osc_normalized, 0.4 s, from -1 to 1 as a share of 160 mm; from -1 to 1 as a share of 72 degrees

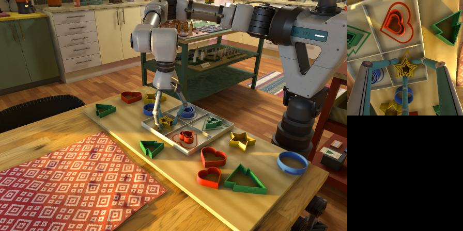R 512 -230 34, -2 -3 -100, 80 -60 0, 48, tips 0 -28 199, 24 14 199, -31 18 200. Base. Camera 946 400 503, -52 -70 -50, -80 59 1

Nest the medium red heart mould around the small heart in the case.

[0.018, 0.102, 0.210, 0.001, 0.000, -0.093, 0.22, 0.000, -0.053, 0.003, 0.053, 0.026, 0.007, -0.015, 0.013, -0.001, 0.000, 0.000, 0.000]
